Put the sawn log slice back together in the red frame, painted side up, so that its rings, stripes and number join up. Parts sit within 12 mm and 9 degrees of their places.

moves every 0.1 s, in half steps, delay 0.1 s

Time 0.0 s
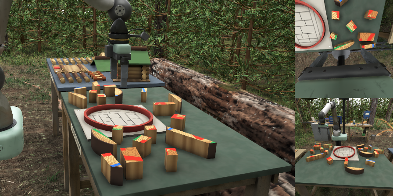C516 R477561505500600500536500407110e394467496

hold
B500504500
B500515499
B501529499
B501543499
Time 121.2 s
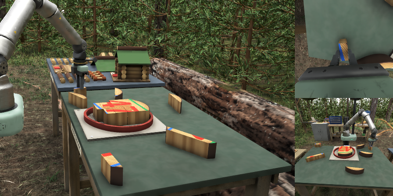C516 R412610665500600500561500421026e371495608

hold
R501476498500500500490
R503448492500504500500
R512428472500514500500
R523424447500526500500
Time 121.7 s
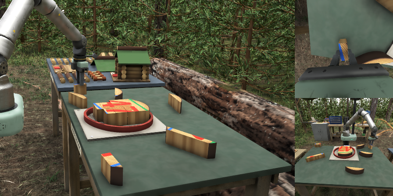C516 R413601663500600500557500418026e369490603

R531426422500538500500
R536436409500546500500
R538462403500550500500
R538484403500550500500
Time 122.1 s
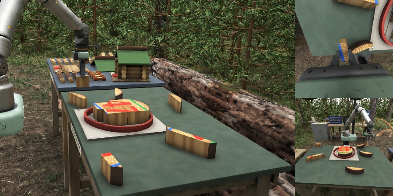C516 R420588644500600501528501404026e368479589

R540496404497548501500e499480466
R540498404497548501500e502484471
R539500406500550500500e504484470
R540500404500550500500
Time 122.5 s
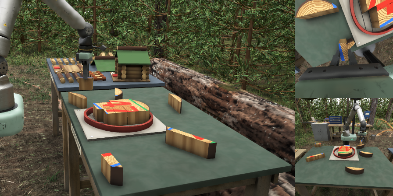C516 R429587622500600501490501400026e369475581

R538500403498548499500
R538500403498548499500
R538500403500548500500
R540500404500548500500
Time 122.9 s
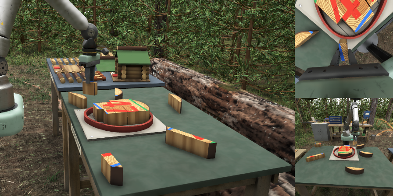C516 R437587601500600501455501411026e371472575

R540500404498548499500
R539500406498548499500
R539500406500550500500
R538502403500550500500e526506498
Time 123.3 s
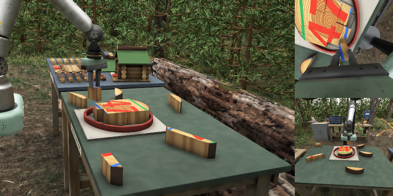C516 R446587580500600500425500434026e376472571

R537506405500546500500e530510504
R534512414498542499500
R527510435498534499500
R516508459500522500500
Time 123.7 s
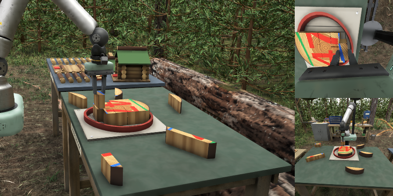C516 R453589562500600500408500461026e383474572

R509504480
hold
R500500500498500499500
hold
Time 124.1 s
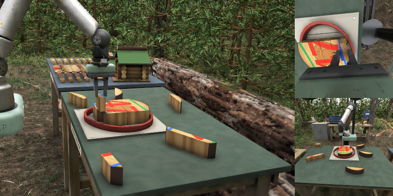C516 R455590559500600500406500465026e385475572

hold
R499512502502500501500
R499528502
R502544505
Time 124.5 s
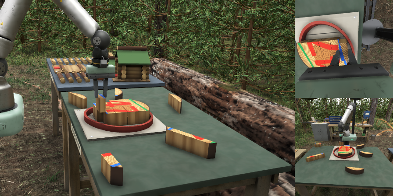C516 R455593559500600501406500465026e386476573

R505550510
R506548508
R503542503
R500530500
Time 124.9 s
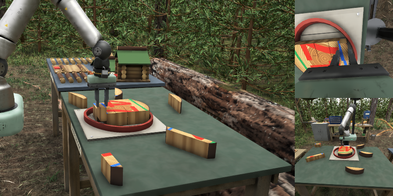C516 R455603561500600500406500465026e393481577

R500520500
R499512502
R500508500
hold
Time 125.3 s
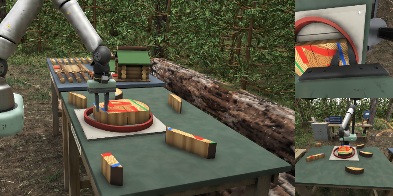C516 R455607561500600500406500465026e395482578

hold
hold
R500500500500500500510
hold
hold
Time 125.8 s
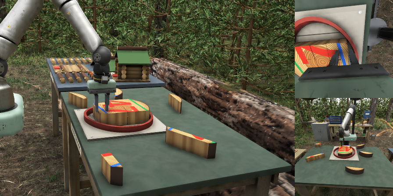C516 R455607561500600501406500465036e396482578

hold
R500490500
R499474502
R493470513500498500500
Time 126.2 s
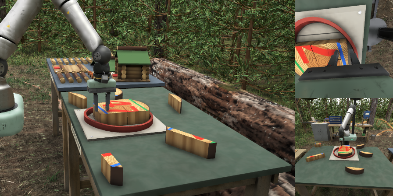C516 R455604561500600501406500465036e394481577

R482480532500494500500
R470490555500492500513
R458496577500488500500
R453500587500486500500e453494524
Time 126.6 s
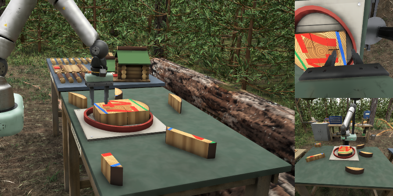C516 R449601572500600501409500459049e386478578

R450502588500486500500
R450500588500486500500
R450500588500486500500
R452500589500486500500
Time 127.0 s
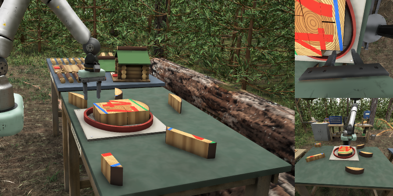C516 R438601592500600500414501449049e376477583

R452500589500486500500
R452500589500486500500
R452500589500486500500
R451504587501486503500
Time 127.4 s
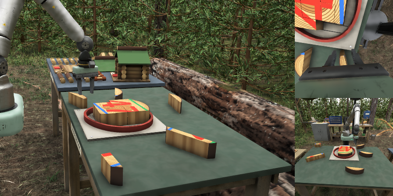C516 R428601612501600500420500441049e368478588

R453506585502486501500e470516532
R462508572500488500500e473516529
R472508550500492500500e485512520
R486504527
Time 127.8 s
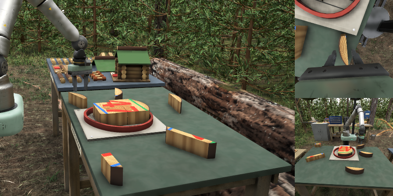C516 R419603627500600500425500434049e363481594

R494502511
hold
hold
hold
hold
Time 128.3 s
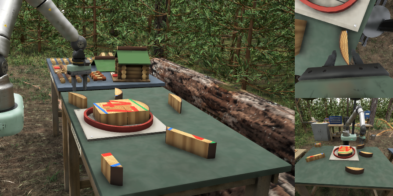C516 R418603628500600500425500434049e362482595

R499514502500498500500
R499526502
R499530502
R500526500
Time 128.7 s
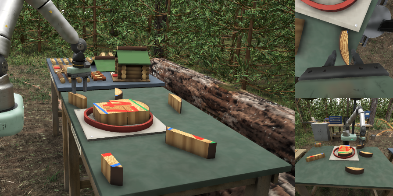C516 R418607629500600500426500433049e364484597

R500518500
R500510500
hold
hold
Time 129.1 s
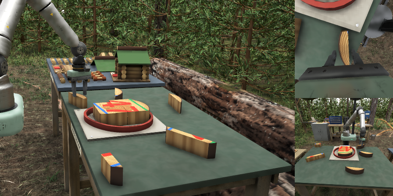C516 R418610628500600500426500433049e365485598

R500500500500500500476
hold
hold
hold
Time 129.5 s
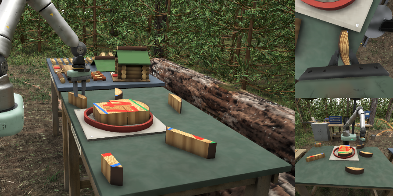C516 R418610628500600500426500433032e365485598

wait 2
R500476500500500500490
R501448498500496500500
R507430487500480500500
R511424474500464500500
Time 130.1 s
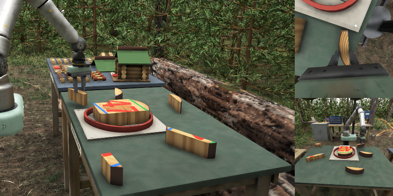C516 R419601627500600500430500428032e363480592

R516426461500448500500
R518436453500438500500
R520460454500434500500
R518484453498434499500
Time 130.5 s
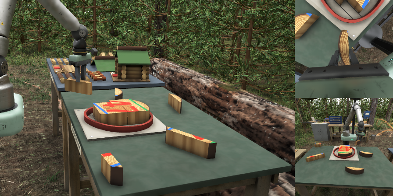C516 R423588618500600501468501405032e365472577

R518496453498434499500
R519498452499434502500
R521498452499436502500
R520500454500436500500
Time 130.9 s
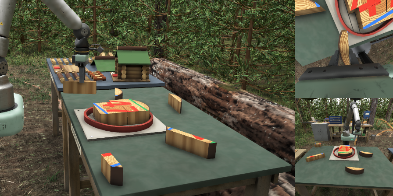C516 R427587608499600500517500401032e369470570

R518500453500434500500
R519500452500434500500e507496479
R519500452498434499500
R520500454498432499500
